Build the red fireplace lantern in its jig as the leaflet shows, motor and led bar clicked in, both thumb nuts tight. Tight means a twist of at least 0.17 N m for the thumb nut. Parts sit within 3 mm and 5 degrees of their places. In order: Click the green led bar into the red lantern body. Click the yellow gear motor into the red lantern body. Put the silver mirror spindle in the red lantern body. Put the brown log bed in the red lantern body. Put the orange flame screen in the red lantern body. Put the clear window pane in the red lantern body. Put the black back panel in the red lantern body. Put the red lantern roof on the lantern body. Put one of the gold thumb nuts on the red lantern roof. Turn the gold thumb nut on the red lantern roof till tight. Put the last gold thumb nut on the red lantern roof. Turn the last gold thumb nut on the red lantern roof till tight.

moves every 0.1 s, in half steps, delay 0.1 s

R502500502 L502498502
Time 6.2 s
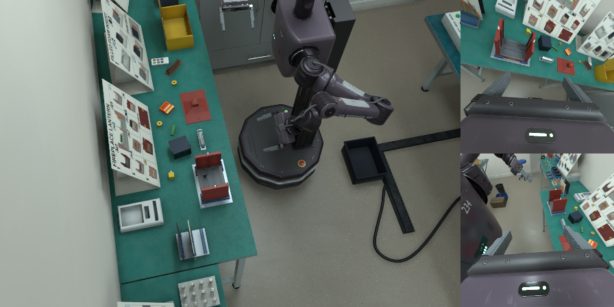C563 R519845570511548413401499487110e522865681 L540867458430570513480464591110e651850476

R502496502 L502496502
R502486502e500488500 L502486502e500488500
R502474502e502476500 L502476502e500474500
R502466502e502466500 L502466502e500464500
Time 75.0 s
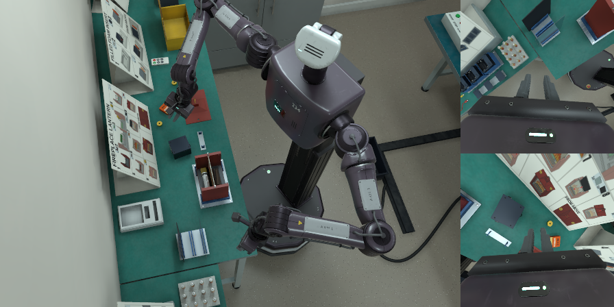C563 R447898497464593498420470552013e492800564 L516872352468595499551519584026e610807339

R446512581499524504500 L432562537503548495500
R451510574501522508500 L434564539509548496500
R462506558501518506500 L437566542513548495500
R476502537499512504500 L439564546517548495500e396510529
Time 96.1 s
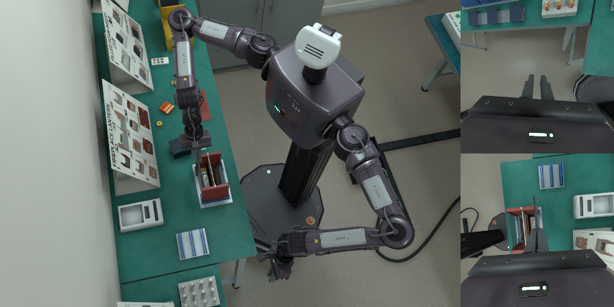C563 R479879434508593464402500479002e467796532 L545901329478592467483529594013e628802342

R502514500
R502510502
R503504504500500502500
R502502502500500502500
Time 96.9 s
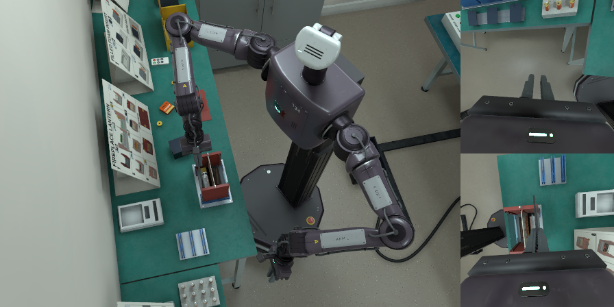C563 R479882433508594467402501479002e465796527 L545901329478592467483529594013e628802342

R500506510487500498500
R499506508
R499508506
hold
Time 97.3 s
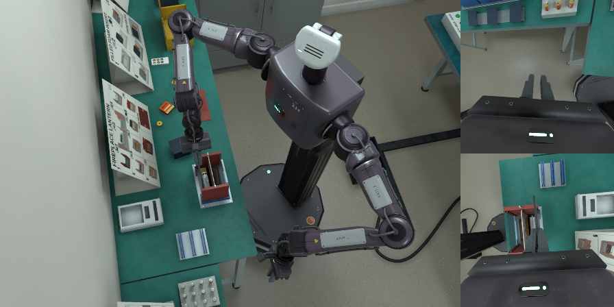C563 R479884435509592461402500479002e467798532 L545901329478592467483529594013e628802342

hold
hold
hold
R501522504
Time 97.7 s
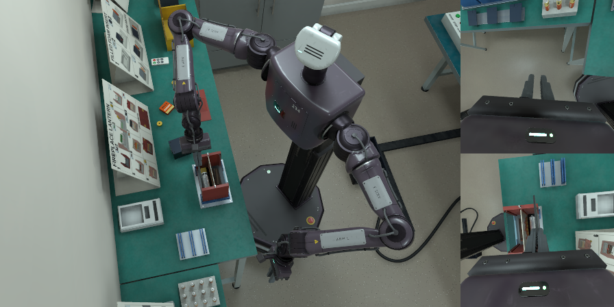C563 R479884434509592462402500479002e467798532 L545901329478592467483529594013e628802342

R501546504498500500500
R500560502
R500562502
R500562502
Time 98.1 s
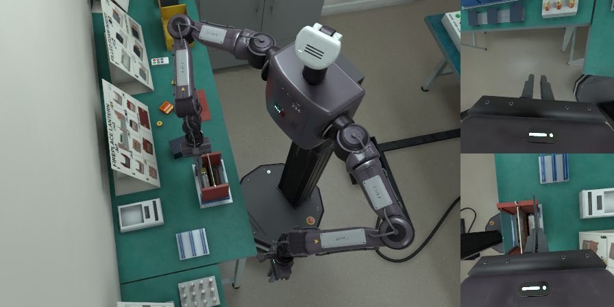C563 R479895435509592461402500479002e467802531 L545901329478592467483529594013e628802342

R500560502e494518479
R500546502
R501530504
R501520504
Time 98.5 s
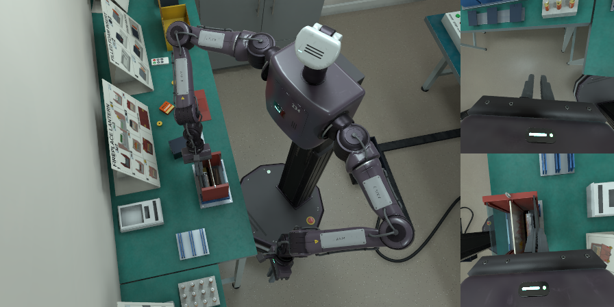C563 R479907434509592461402500479002e466806527 L545901329478592467483529594013e627802342

R500514502
R500508502
hold
hold
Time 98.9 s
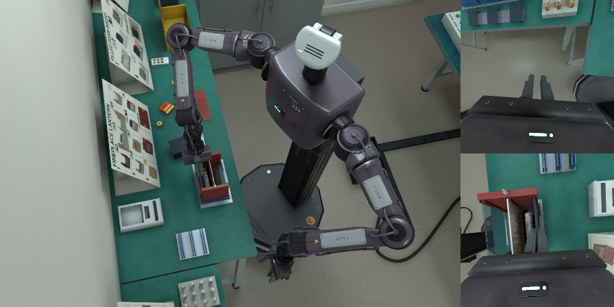C563 R479909434508591461402500479002e466807527 L545901329478592467483529594013e627802342

hold
R500502502500500500514
R500500502500500500511
hold
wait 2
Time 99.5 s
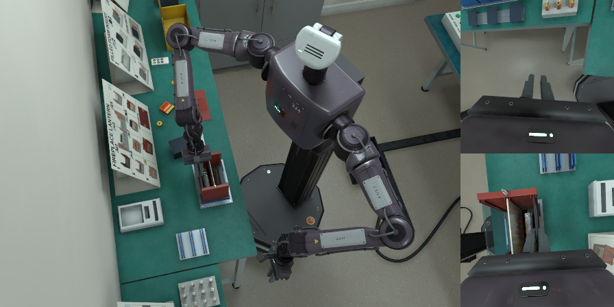C563 R479909434508592461402500479014e466807527 L545901329478592467483529594013e627802342

hold
hold
hold
hold
hold
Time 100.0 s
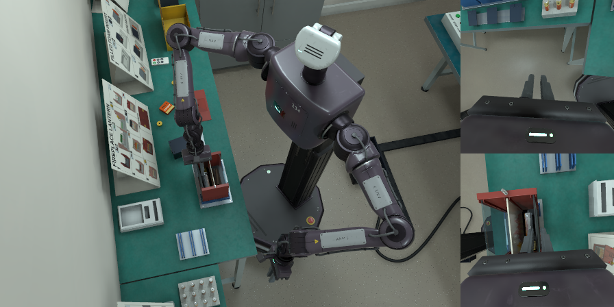C563 R479909434508592461402500479013e466808527 L545901329478592467483529594013e628802342

R500478502
R501458504500504500540
R498452511504522501540
R495456519509542502540
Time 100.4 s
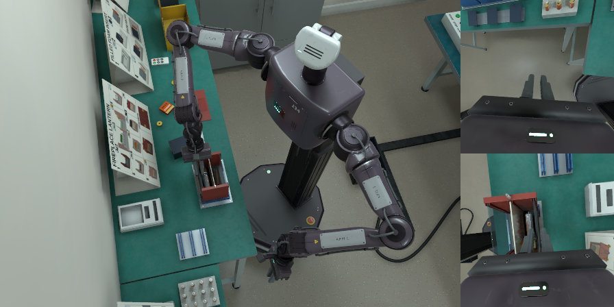C563 R479903435507592461402500483013e466806528 L545901329478592467483529594013e628802342

R494464532511554504540
R491474549513560506540
R488482565509560506530
R486488578505560507500
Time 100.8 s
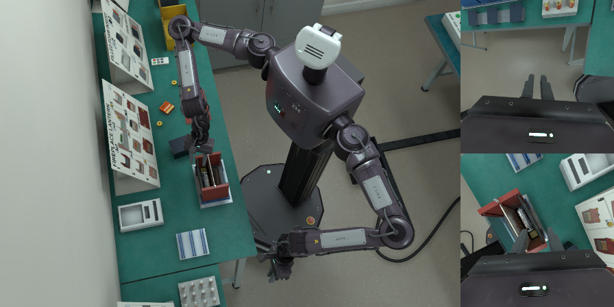C563 R477896443489595470403497524048e467803532 L545901329478592467483529594013e628802342

R487494586503560506500e519492537
R489500585503560504500e519494535 Le493498497
R490502577500562502500e519502535
R493502570496562501500e522498533
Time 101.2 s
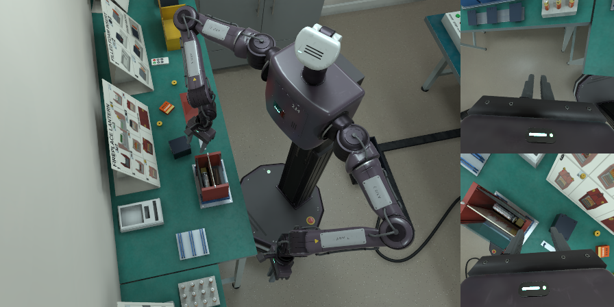C563 R474895461474594480425493565056e471802541 L545901329478592467483529594013e628802342

R493506570494560499500
R493506572491560498500
R495510574491560498500
R493512574489560498500
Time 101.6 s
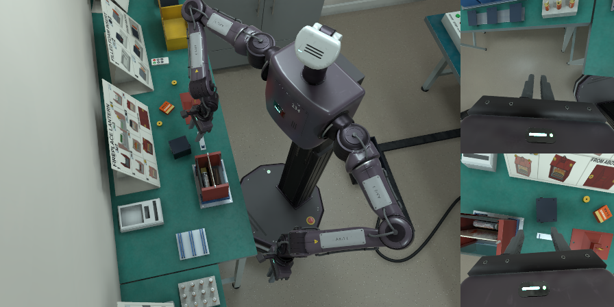C563 R472896477468594489463498593056e479802552 L545901329478592467483529594013e627801342

R494514576489560498500
R494516576489560498500
R494518576489558496500
R496520578487558494500
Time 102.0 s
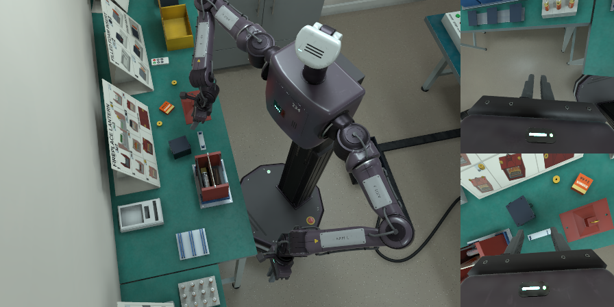C563 R470900494466594497509506599056e490800563 L545901329478592467483529594013e627801342

R496522580487558494500e564488539
R496526580484558491500
R497526574479554484500
R501526569476548478500
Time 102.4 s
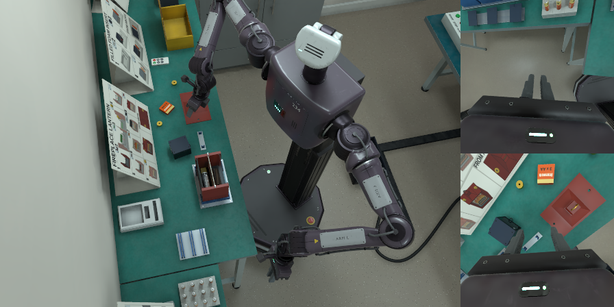C563 R469905511473596500552515584056e505796572 L545901329478592467483529594013e627801342

R502526565473546474500
R501526561473546473500e537498512
R502522555474546470500e517506505
R503520550476544468500e504510501
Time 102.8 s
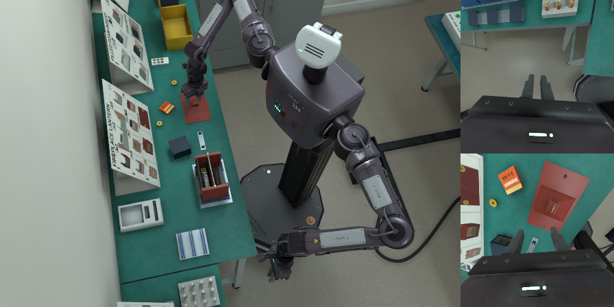C563 R469911525490599486582516556056e516794576 L545901329478592467483529594013e627802342

R502518544476540470500
R501514538479534473500
R501510528484524479500
R503506518489516486500
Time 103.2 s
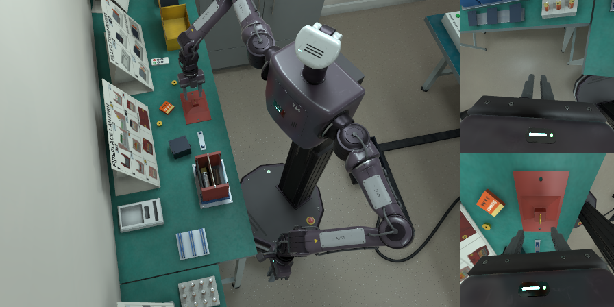C563 R469915534505595470596503528056e516796576 L545901329478592467483529594013e627802342

R503502508
hold
hold
R502498502500500500500
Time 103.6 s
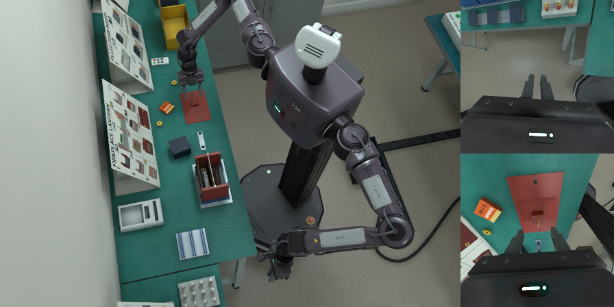C563 R469916536508594467597500523056e514797576 L545901329478592467483529594013e627802342

hold
R502510502
R506528501
R506538499500502500500e465502488
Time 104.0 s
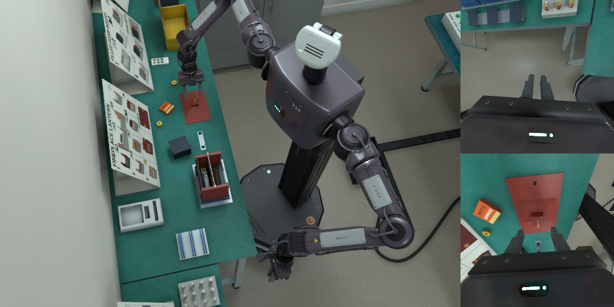C563 R470918536508594467597500523056e514797575 L545901329478592467483529594013e627802342

R504540499e457500486
R504540499e456500480
R502536502e458502479
R504526501e469504485
